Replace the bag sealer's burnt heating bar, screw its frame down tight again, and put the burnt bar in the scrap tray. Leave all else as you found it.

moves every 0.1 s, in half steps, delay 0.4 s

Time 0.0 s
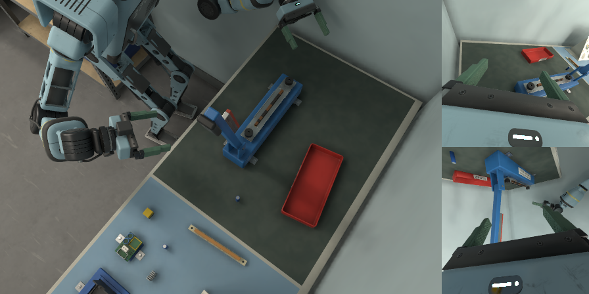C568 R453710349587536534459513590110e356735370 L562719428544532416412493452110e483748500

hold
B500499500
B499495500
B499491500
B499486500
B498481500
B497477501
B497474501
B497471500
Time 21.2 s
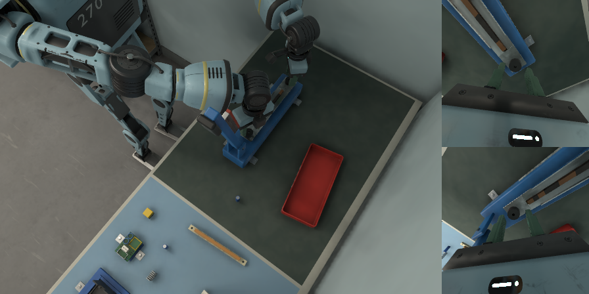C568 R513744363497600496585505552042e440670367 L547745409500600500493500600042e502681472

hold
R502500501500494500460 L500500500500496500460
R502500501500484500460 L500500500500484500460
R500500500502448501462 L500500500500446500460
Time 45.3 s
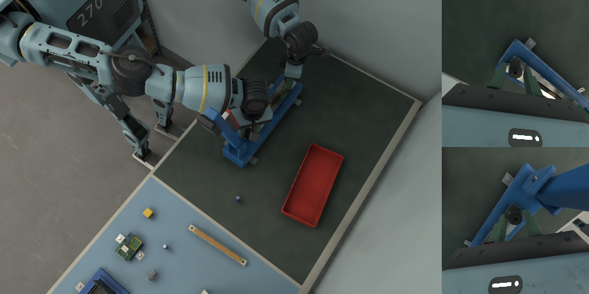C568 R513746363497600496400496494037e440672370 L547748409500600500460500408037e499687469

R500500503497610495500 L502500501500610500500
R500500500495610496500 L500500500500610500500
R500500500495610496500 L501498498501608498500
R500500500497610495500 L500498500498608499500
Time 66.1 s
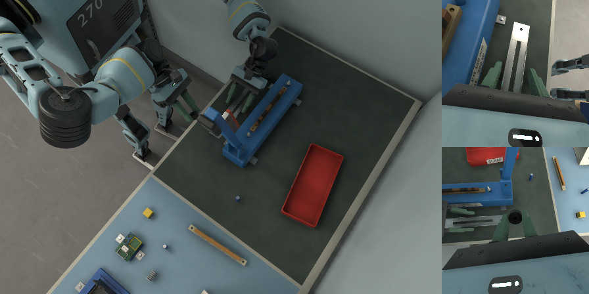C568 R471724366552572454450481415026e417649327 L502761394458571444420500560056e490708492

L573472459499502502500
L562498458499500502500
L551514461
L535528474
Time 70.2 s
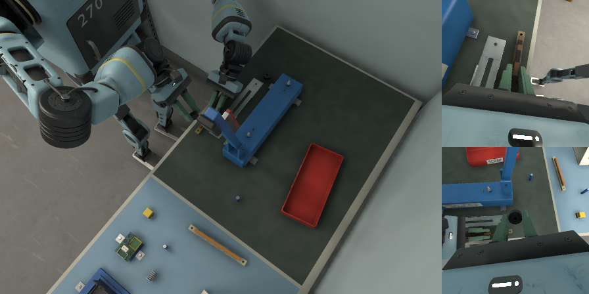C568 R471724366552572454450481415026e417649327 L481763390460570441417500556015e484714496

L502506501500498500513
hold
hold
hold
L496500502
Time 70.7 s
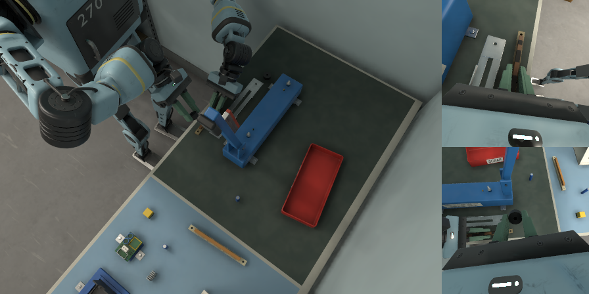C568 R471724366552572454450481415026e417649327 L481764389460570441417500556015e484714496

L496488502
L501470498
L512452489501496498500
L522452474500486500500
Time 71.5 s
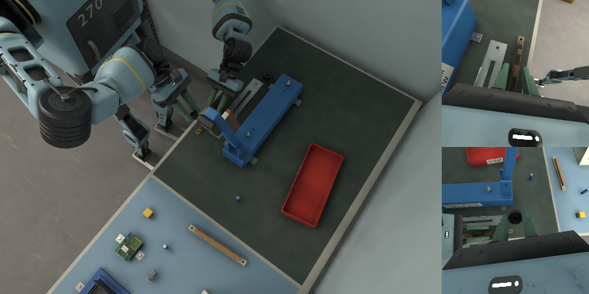C568 R471724366552572454450481415026e417649327 L482758389461570440416500555028e485713496

L530488468500480500500
L517494483500488500500
L506496492
hold
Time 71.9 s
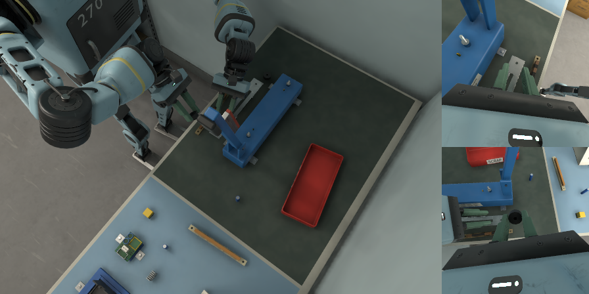C568 R471724366552572454450481415026e417649327 L492751378474570433407500536028e487711489

hold
hold
hold
B500498501
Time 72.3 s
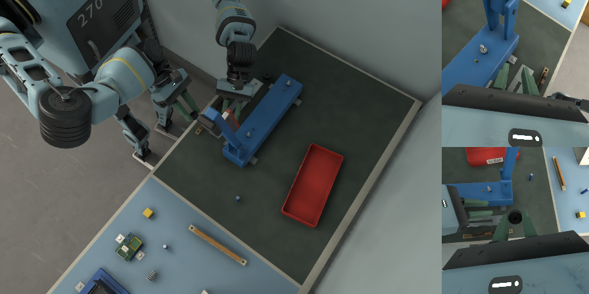C568 R471724366552572454450481415026e417649327 L496749373481570431404500527028e487710485

B499496502
B499494503
B499491504
B499489505
B498487505
B498485506
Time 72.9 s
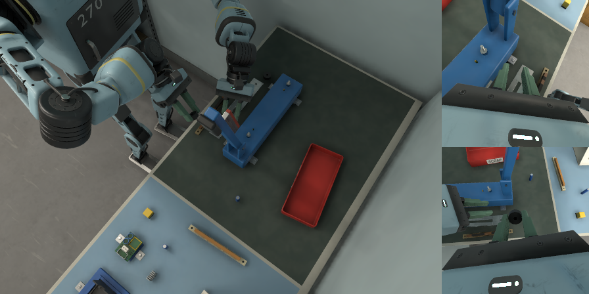C568 R471724366552572454450481415026e417649327 L496749373481570431404500526028e487710485

L500500500 B498483508
B498482509
B498480509
B497477510
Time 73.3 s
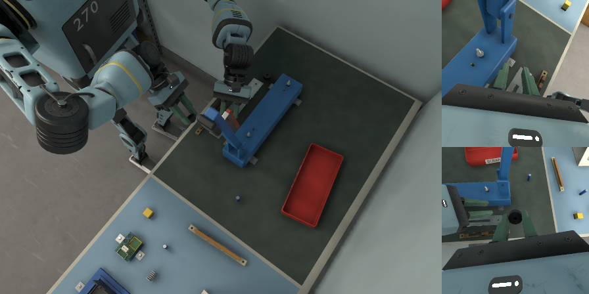C568 R469724363552572455452481415026e416649323 L494749370482570431403500525028e483710483

B497475511
B497474512
B497473513
B497471513
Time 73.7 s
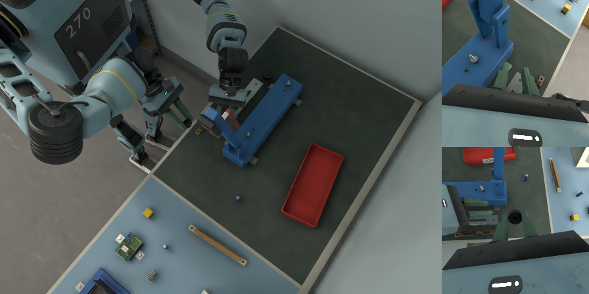C568 R466724359553572456454481413026e414649318 L491749367484570431403500523028e477710479

B496469514
B496468514
B496467515
B496465516
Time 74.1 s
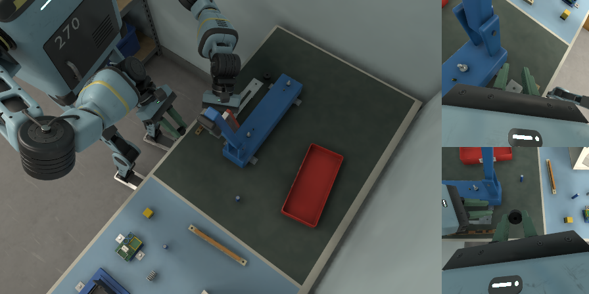C568 R462724352555572458457481411026e411649307 L486749361487570430402500519028e466710471

B496464516
B496463517
B496463517
B496462517
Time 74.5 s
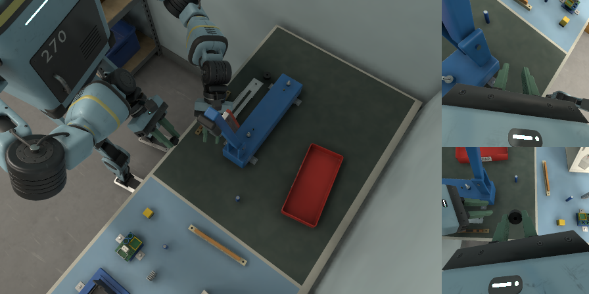C568 R457724345557572460461481410026e408649299 L481749354489570430401500515028e459710465

B496461517
B495460518
B495460519
B495460518
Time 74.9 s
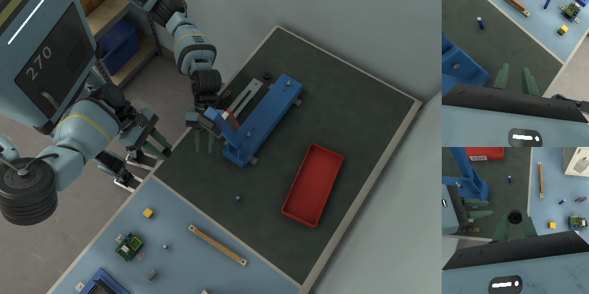C568 R452724335559572463466481408026e406649288 L476749346493570429400500510028e448710456

B496460518
B496460518
B496460519
B495460518
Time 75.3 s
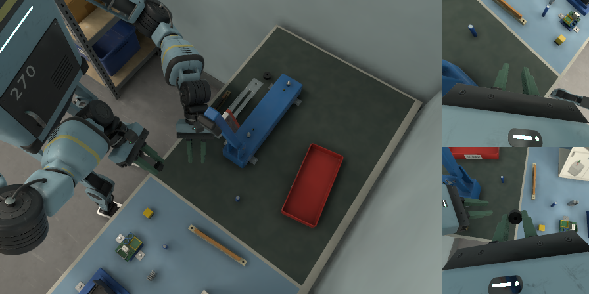C568 R447724325561572467471481406026e404649275 L470749337497570429400500504028e436710445

B495460518
B495460518
B496461518
B496462517
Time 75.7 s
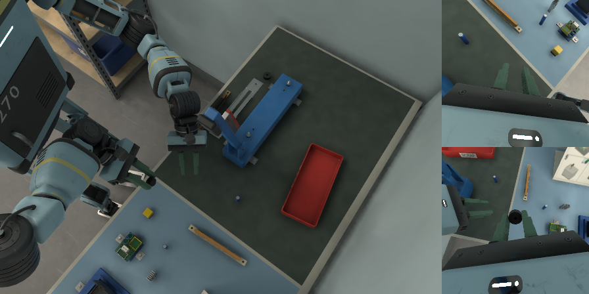C568 R443724314562572470476481405026e402649262 L465749328501570429400500499028e425710433

B496463517
B496464516
B496465516
B496465516
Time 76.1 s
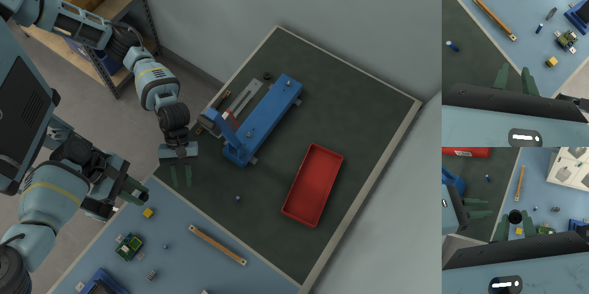C568 R439724302564572474482481403026e401649246 L460749317505570429400500492028e413710418

B496467515
B496468514
B496470514
B497471513
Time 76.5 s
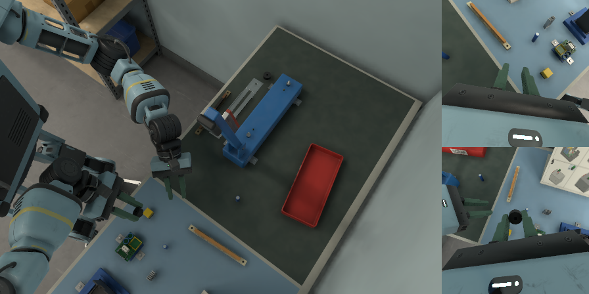C568 R436724292565572477487481403026e402649234 L457749308509570429401500487028e404710407

B497473512
B497474512
B497476511
B497478510
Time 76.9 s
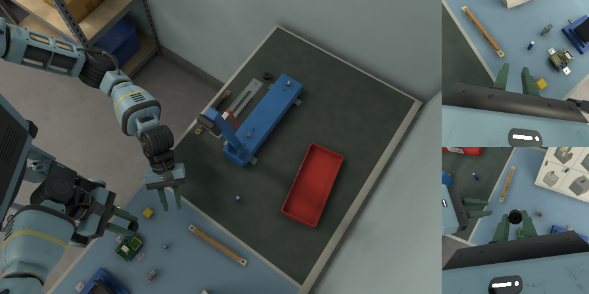C568 R435724284566572480490481402026e402649226 L454749301512570430401500484028e399710399

B498480509
B498482508
B498484507
B498486507
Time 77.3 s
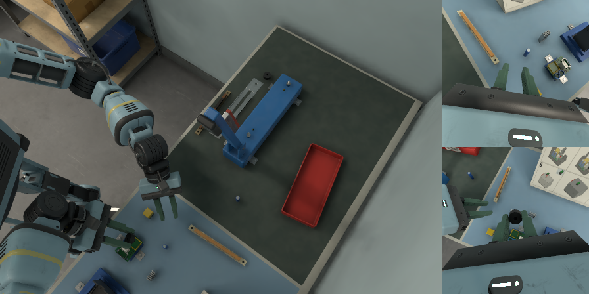C568 R433724277567572482494481402026e403649218 L452749294514570430402500480028e393710390

B498488506
B499490504
B499492503
B499494503
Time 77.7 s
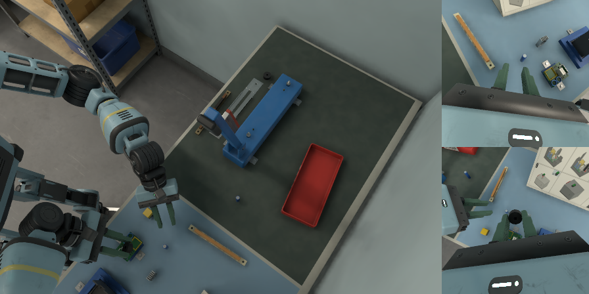C568 R432724271567572484496481402026e403649212 L451749289516570431403500478028e390710384

B500496502
hold
hold
hold
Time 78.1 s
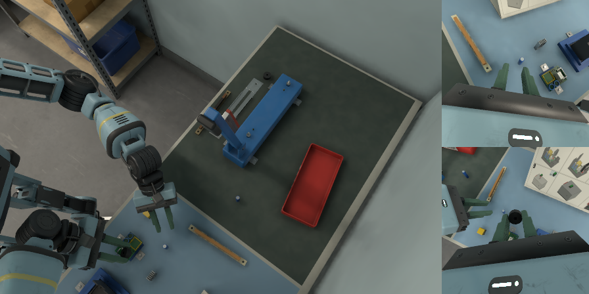C568 R432724269568572485498481402026e404649208 L450749286517570431403500476028e388710380

hold
hold
hold
hold
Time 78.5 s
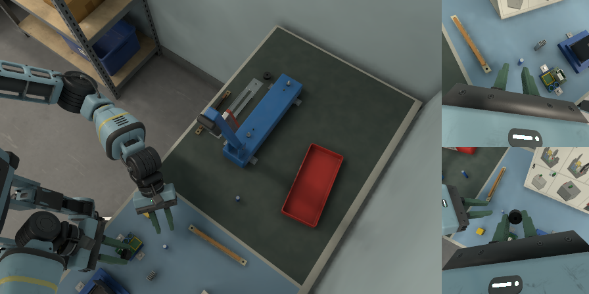C568 R432724268568572485498481402026e404649207 L450749286517570431403500476028e387710380

L508500499500494500512
L518502497502488501500
L532504493504478501500
L547504490506470502500
